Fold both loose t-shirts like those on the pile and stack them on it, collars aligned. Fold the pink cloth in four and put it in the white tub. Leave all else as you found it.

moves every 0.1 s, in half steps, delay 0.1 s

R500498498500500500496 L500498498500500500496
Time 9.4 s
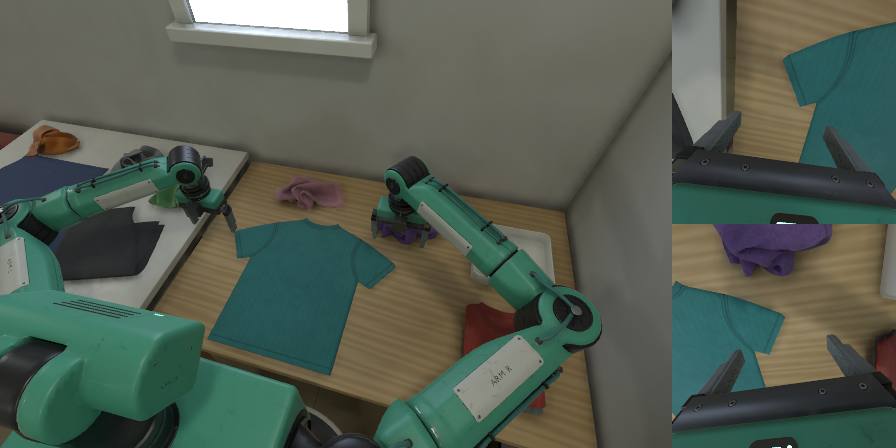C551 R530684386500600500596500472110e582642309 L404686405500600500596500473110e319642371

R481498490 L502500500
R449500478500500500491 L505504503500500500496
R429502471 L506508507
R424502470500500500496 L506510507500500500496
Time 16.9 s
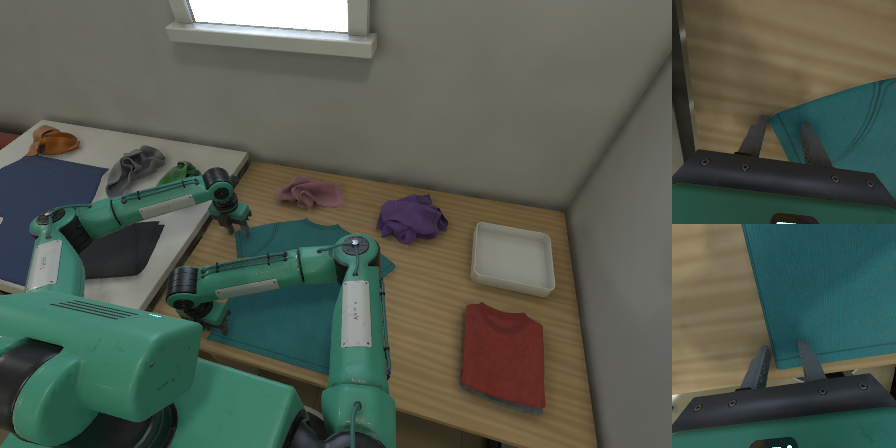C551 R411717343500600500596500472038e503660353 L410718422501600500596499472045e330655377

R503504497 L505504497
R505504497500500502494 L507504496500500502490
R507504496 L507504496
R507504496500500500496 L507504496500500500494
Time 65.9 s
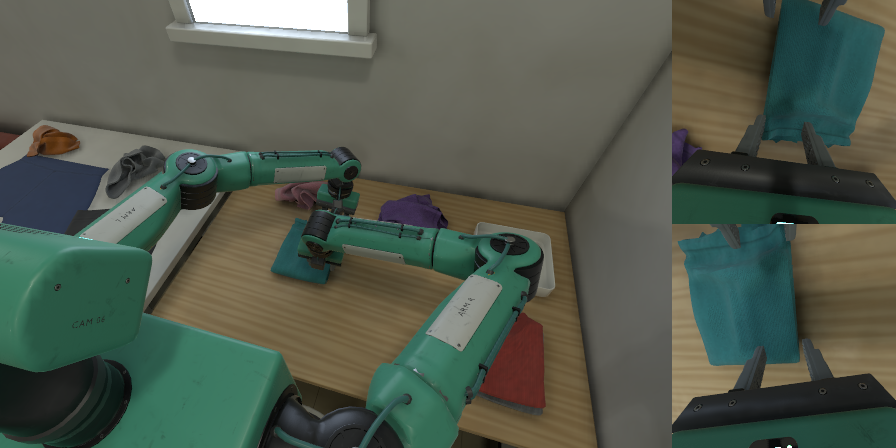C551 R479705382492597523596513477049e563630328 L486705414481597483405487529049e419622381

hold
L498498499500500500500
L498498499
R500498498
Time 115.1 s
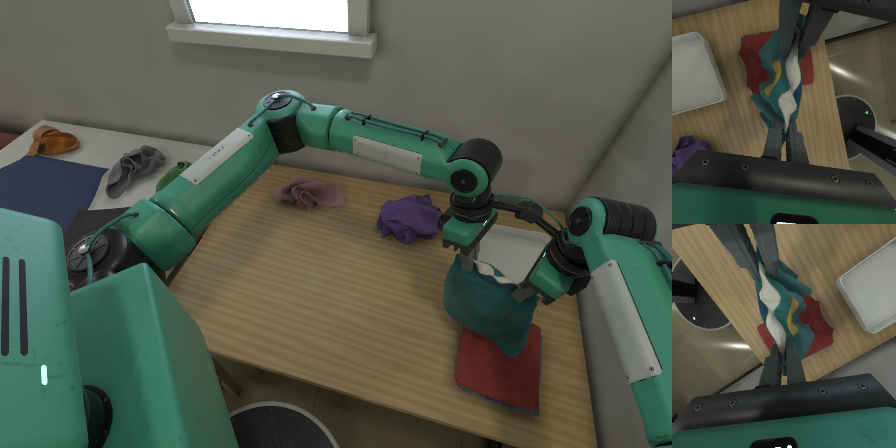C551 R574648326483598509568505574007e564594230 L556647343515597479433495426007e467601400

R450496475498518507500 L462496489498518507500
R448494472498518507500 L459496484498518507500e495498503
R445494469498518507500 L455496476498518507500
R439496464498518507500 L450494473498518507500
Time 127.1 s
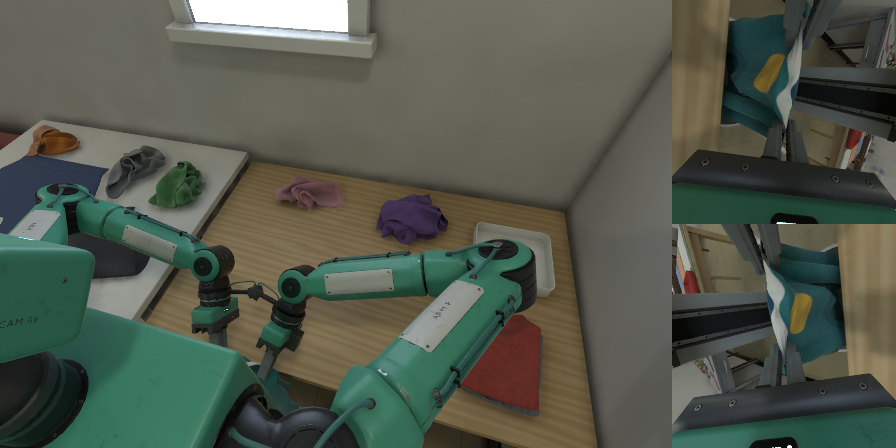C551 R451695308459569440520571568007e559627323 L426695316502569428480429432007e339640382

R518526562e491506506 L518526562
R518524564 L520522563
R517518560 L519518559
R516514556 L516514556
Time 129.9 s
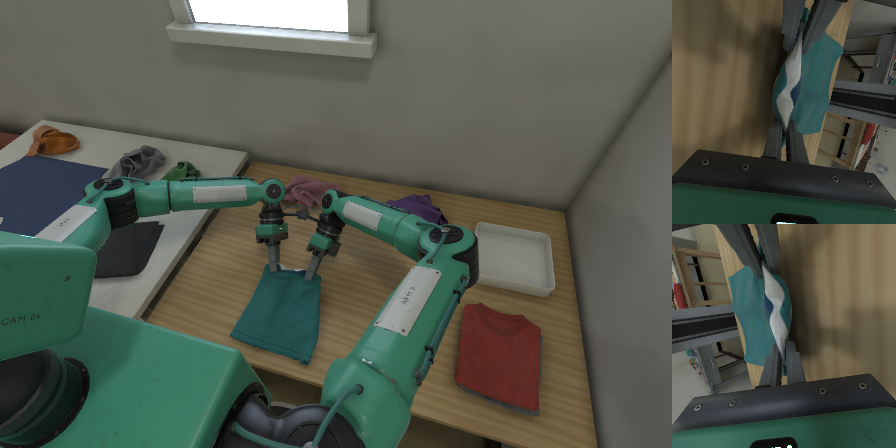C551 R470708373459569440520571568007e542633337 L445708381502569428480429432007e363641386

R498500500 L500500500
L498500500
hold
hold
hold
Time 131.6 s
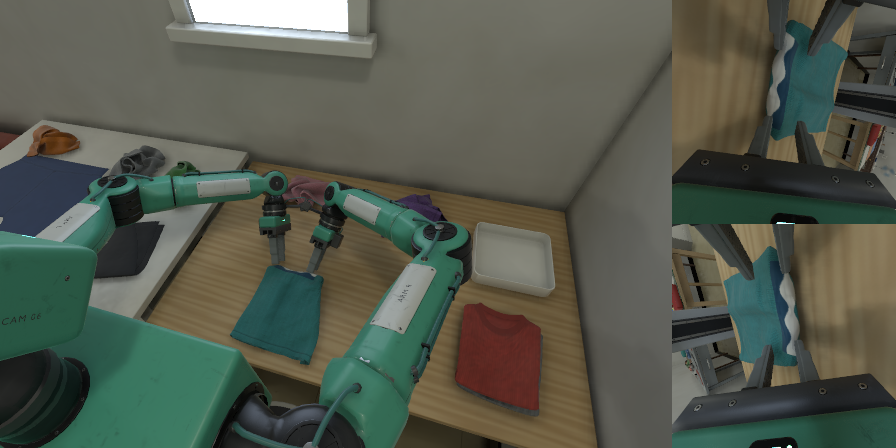C551 R472707381460571442520569570028e540633338 L448707388503571430479432430031e366640386

R506480509512500497500 L501480510510500498500
R503474497516500496500e519468495 L498474499516500496500
R504466491519500493500 L492466494519500495500
R505460488519500493500 L492462492519500495500
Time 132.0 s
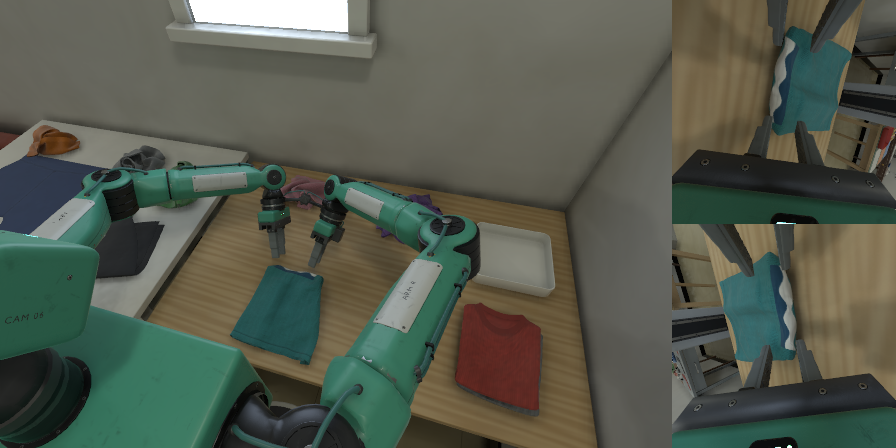C551 R474703383462577449522561576032e542628338 L448703390505577436478439424031e365636387

R507460488519500493500 L490460492519502495500
R507462486519498493500 L489462490519502495500
R506470484519498493500 L489470488519500495500
R506478482519500493500 L486478487519500495500e471470501
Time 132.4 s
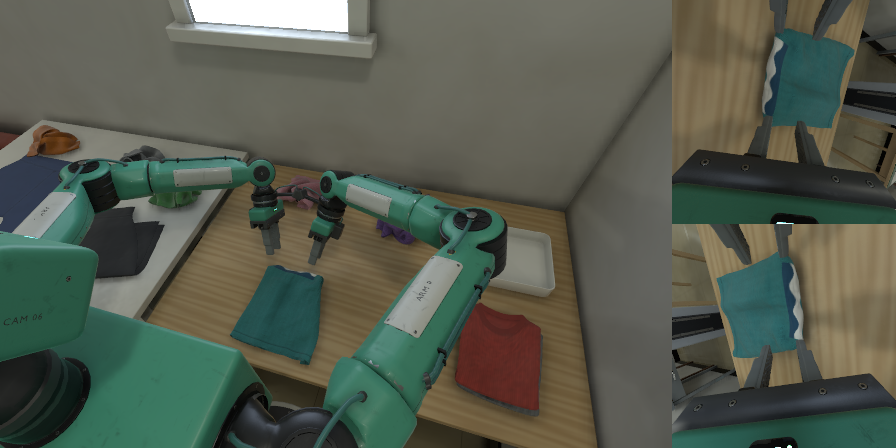C551 R475695380467586461525548584032e549619334 L446695389507585448475452416031e357630388

R504488474517500494500 L486488479520502497500e475474500
R504496466516498492500 L484496471520502499500
R501500454516498492500e519476485 L480502460518500499500
R496500445518500491500 L477500450518500499500
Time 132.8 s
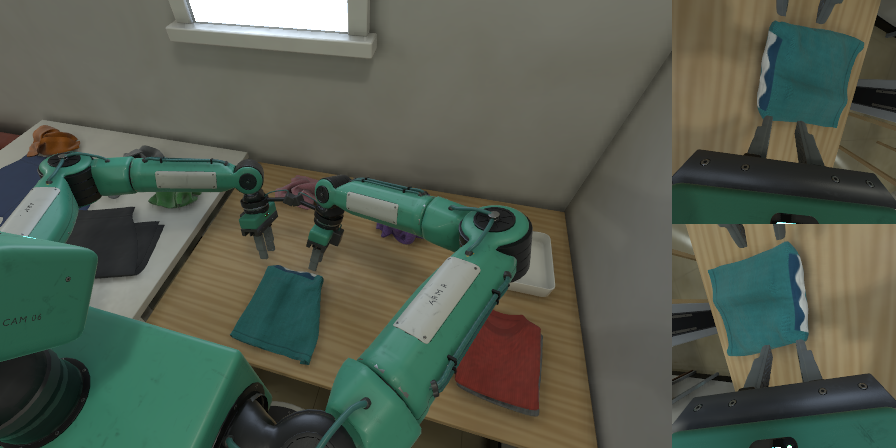C551 R476693374472592472526535590032e555614330 L443693384509592462473465410031e350624388

R494502434518500489500 L474500438520500499500
R493502423516498490500 L472502431520502499500
R493502421516498490500 L470504429518502499500
R491502422516498492500e511480487 L472504429518500499500e483490496
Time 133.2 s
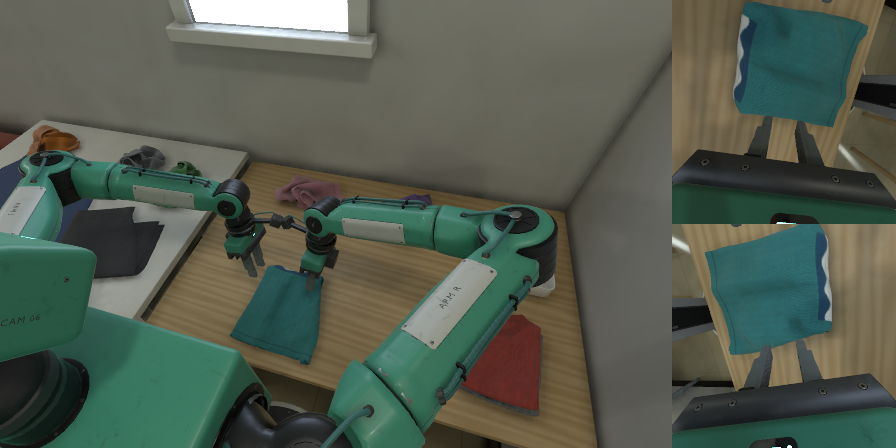C551 R474694360479597484528521594032e560608324 L437694371510597476473479406031e342622387

R489504422516500492500 L471504427520500499500e487490497
R492504426518500489500 L474504430520502499500e494496500
R491506432518498489500 L476506436518502499500
R494506442516498490500 L478506446516502500500
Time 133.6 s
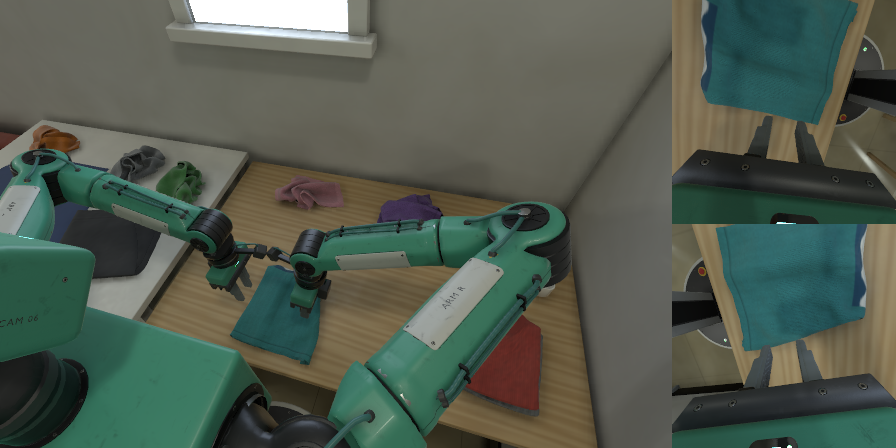C551 R472695344486599498528506596032e562604322 L432695356511599491472494404031e339620386

R493510448511500493500 L481510451513500501500
R494516452505500495500 L485516456509500502500
R496524458503500495500 L486524460507500502500
R495530462503500495500 L489530464505500503500
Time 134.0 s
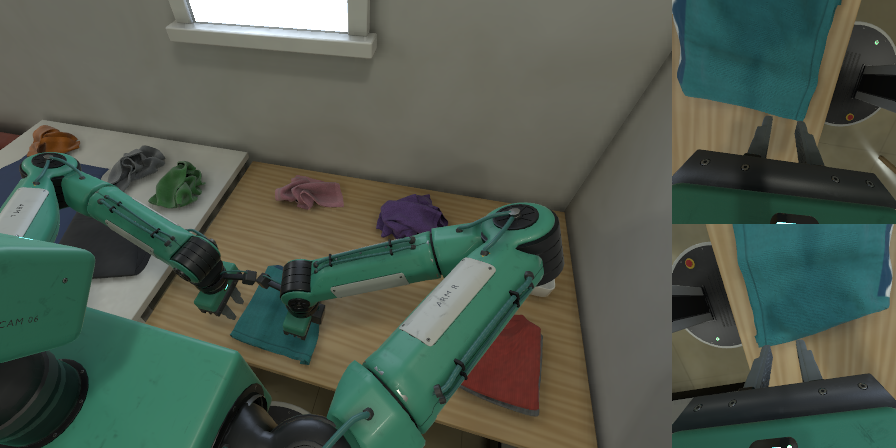C551 R471698333492600505528498596032e560606324 L428698346510600500472502404031e341623386

R493536465503500495500 L489536466505500503500
R494536467503500497500 L490534469504500501500
R497522478 L493522481
hold
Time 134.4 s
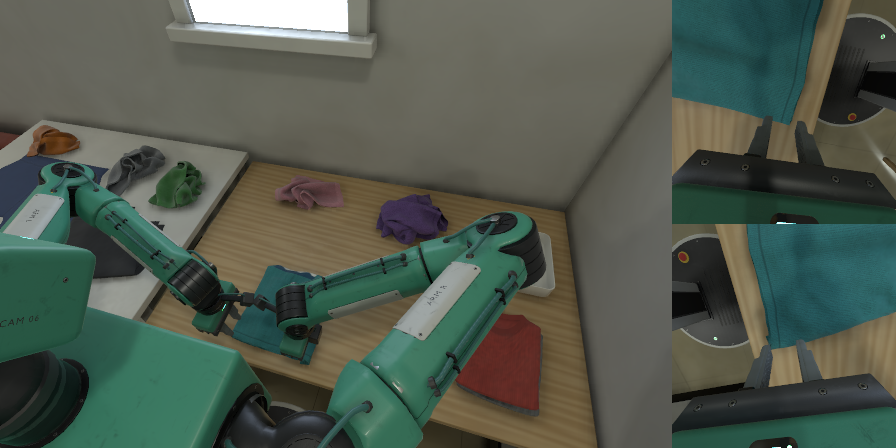C551 R470705326494600507528495596032e558614327 L426705339509600503472505404031e345629386

hold
L500498498
R500500498 L500500498
R499512490 L498512499
R502524483500500498500 L496524501e498506499
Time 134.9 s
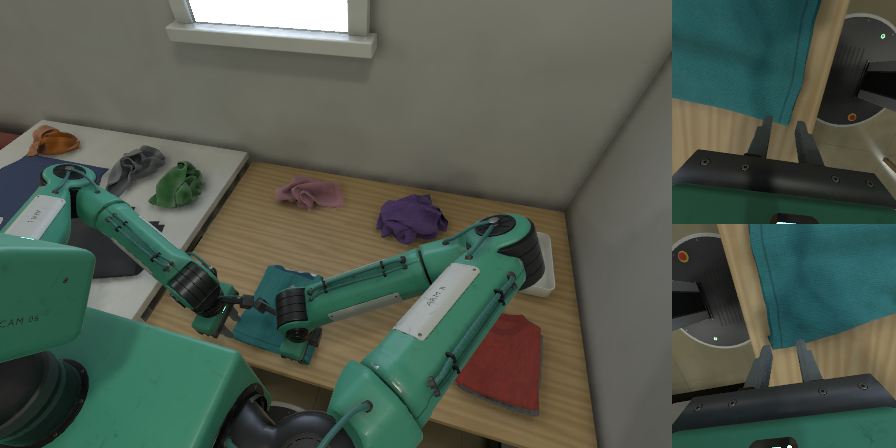C551 R470706326494600507528495596032e558615327 L425706339509600503472505404031e345631386

R501528481 L494528501
R500524485 L498524500
R500522492e499510502 L497522497
R499520496 L499520496
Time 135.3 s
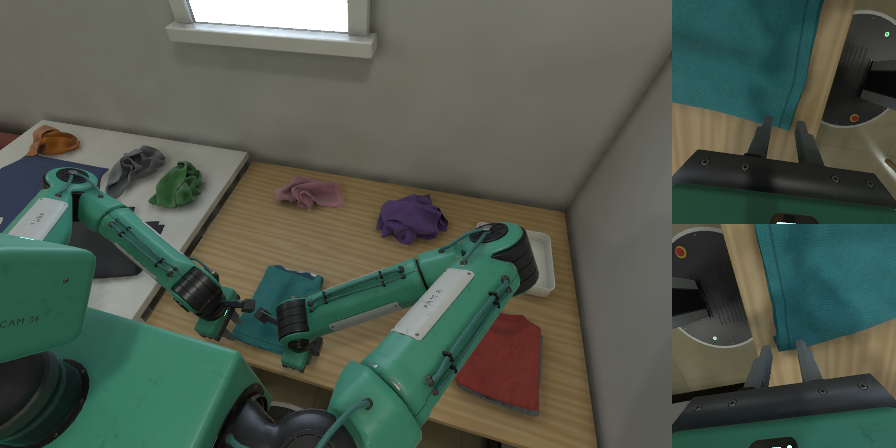C551 R470712323495600507528495596032e557620327 L425712339509600503472505404031e345633386

R498518500 L500516500
R500514498 L500514500
R500508498 L500508498
hold
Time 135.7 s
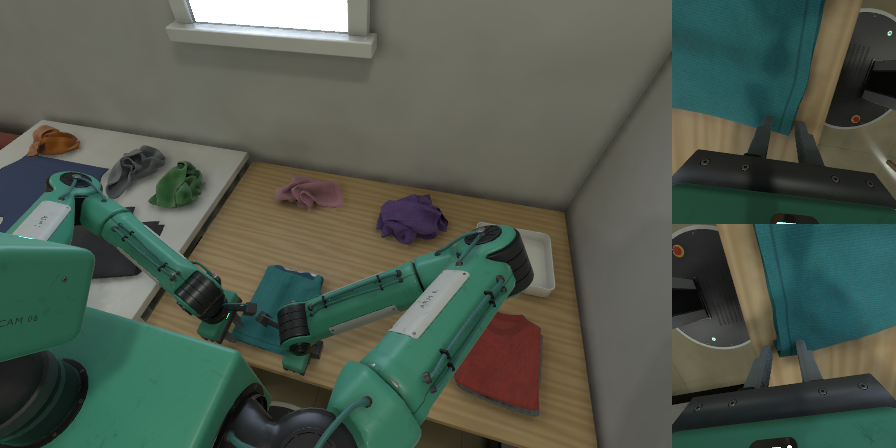C551 R470716323495600506528495596032e556622327 L425716340509600503472505404031e345635385

hold
hold
R500500498 L500500498
R500502498 L500502498
R500504498 L500504498
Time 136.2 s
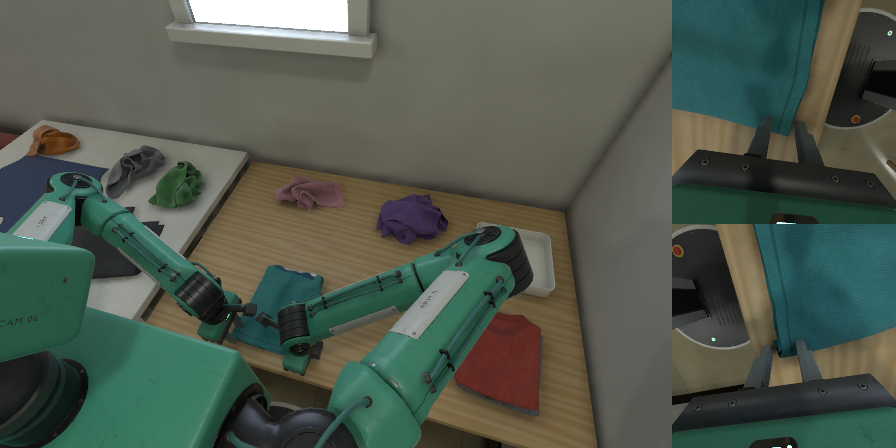C551 R470716323495600507528495596032e556623327 L425716339509600503472505404031e345636385

R500504500 L500504500
R500504500 L500504500
R500504498 L500504498
R500504498 L501504498
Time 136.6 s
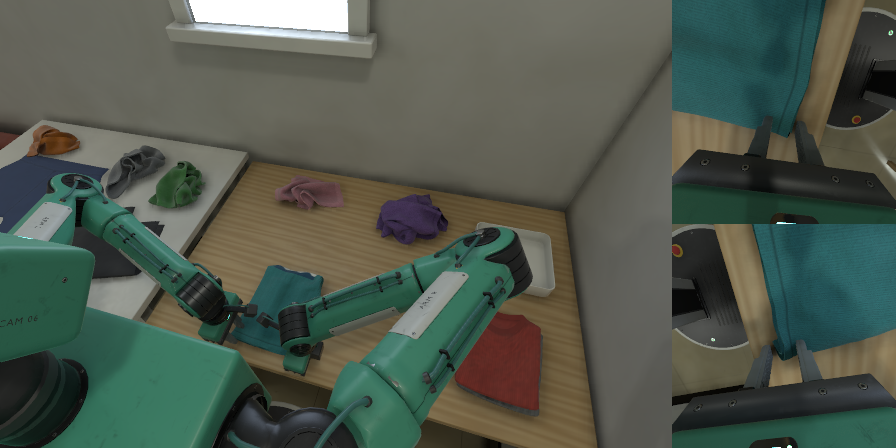C551 R470717323495600507528495596032e556624327 L425717340509600503472505404031e345636385

hold
R500504498 L500504498
L500504498
R500502500500500500495 L500504500500500500497
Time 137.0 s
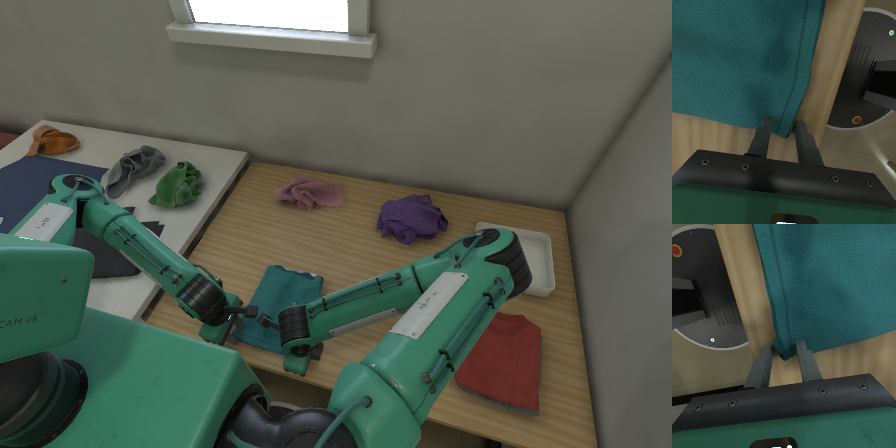C551 R470717323495600507528495596032e556624327 L425718339509600503472505404031e345637385

R500504502 L500504502
R501502504500500500491 L501502504500500500495
R501502504 L501504504
R500504502498500500495 L501504504500500500495
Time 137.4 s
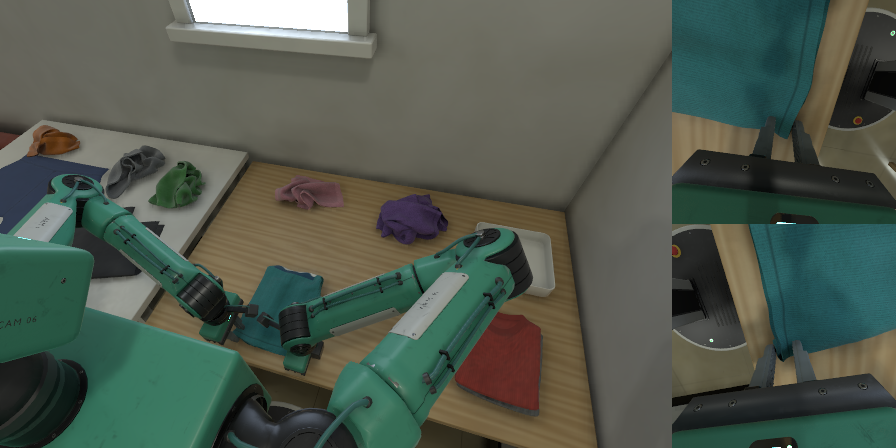C551 R470717324495600507528494596023e556624327 L425718340509600503472506404023e345637385

R501504504 L501504506
R501504504500500500495 L501504504498500500495
R501502506 L501504504
R501502506500500500493 L499504504500500502493
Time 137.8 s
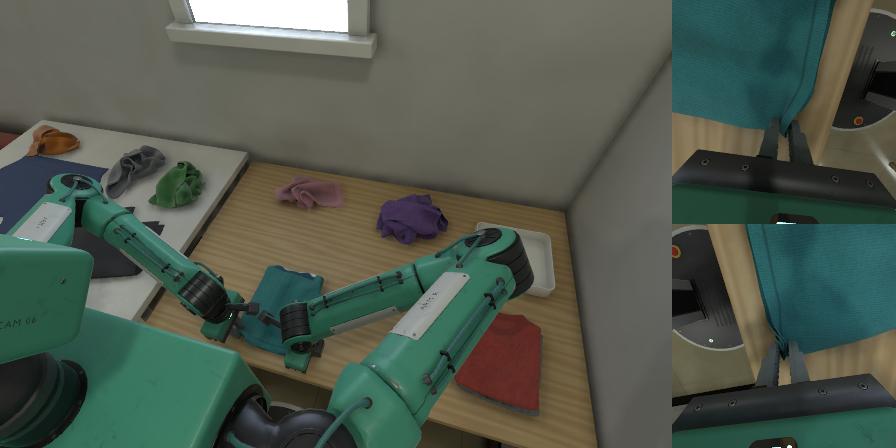C551 R470717324495600507528495596013e557623327 L425718341509600503472505404014e345636385

R502504508500500500493 L502502508500500502493
R503504505 L501504506
L501504504
hold
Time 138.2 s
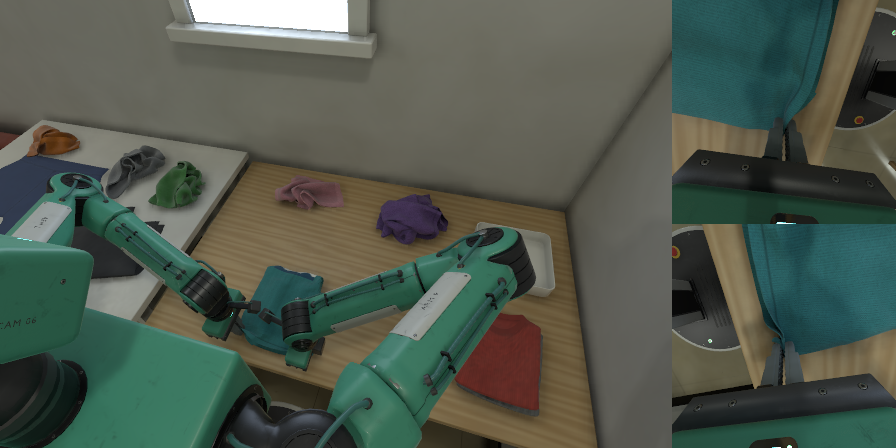C551 R470717326494600507528495596005e557623327 L426718342508600503472505404005e345636385

hold
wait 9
R501484506 L500484506
R502464510498500499500 L501466510
R503454512 L503458512
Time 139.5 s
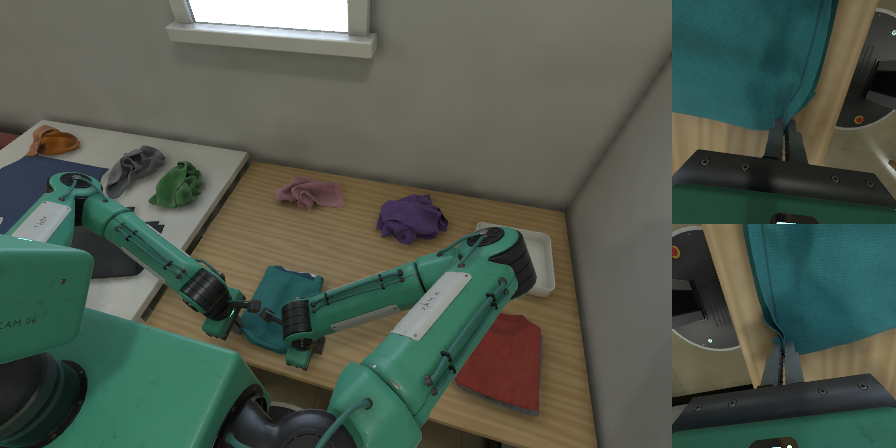C551 R471716326494600507528495596004e557622327 L426716343508600503472505404005e345635385

R505454511 L505456511498500500500
R506452515 L505454513
R504454517498500500500 L506456515
R505454521 L505456519
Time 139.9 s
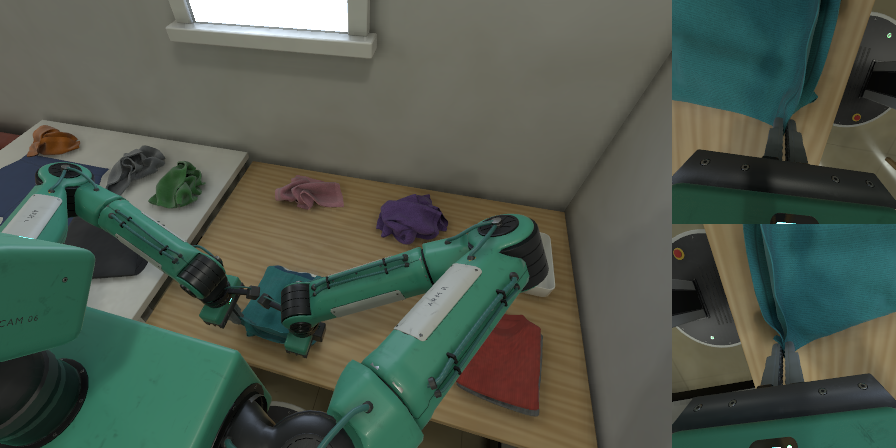C551 R472706330495600506528496596004e559613326 L427707346508600502472504404005e344629386

R506452523e510456489 L505454521498500500500
R506452525498500500500e508454490 L506456523e495462503
R507452527e507458488 L509456527498500500500
R510454532e511464485 L510456531
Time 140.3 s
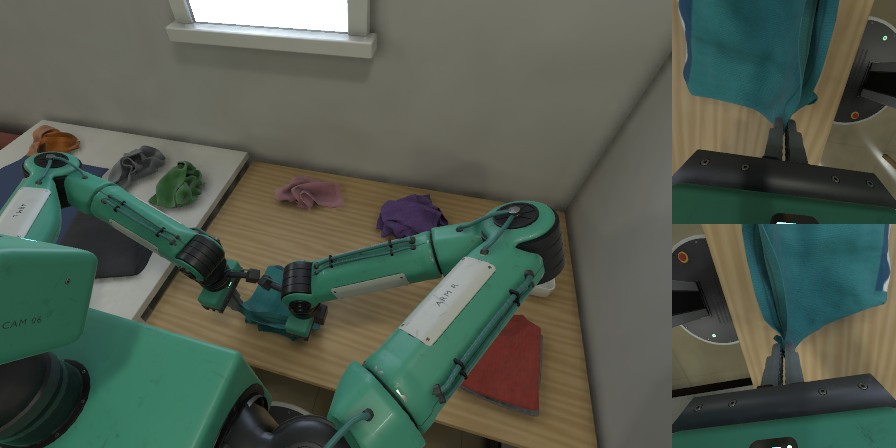C551 R473696335494600505528497596004e561604324 L428698351508600501472503404005e342621387

R511454534498500500500e507464486 L510456531498500500500
R511456536 L510456532
R510458539 L511458536
R513458542498500500500 L512462540498500500500
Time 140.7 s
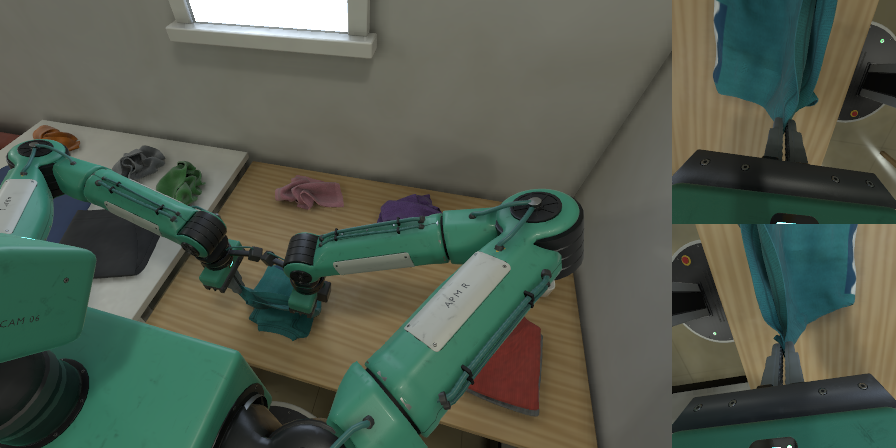C551 R476686342494600503528499596004e562596320 L431688358508600500472502404005e341614387

R513462542 L512466540
R507476527 L506478523
L501492506
hold
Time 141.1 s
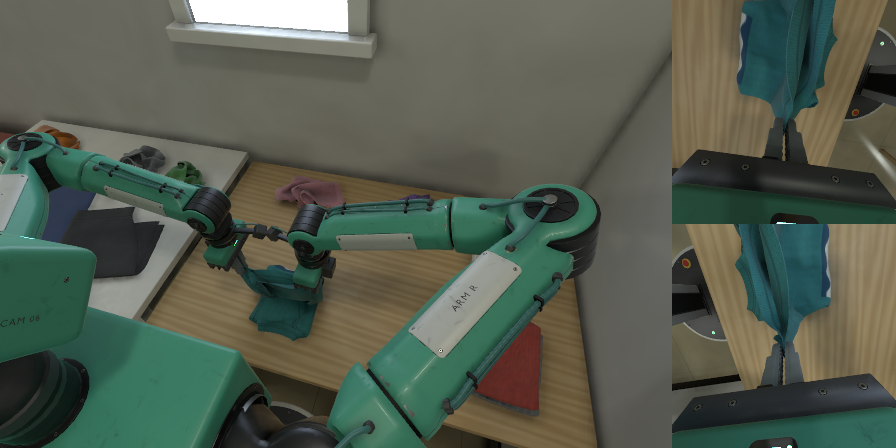C551 R478679351493600502528500596004e563592318 L433682366507600499472501404005e340610387

hold
R500500498
hold
hold
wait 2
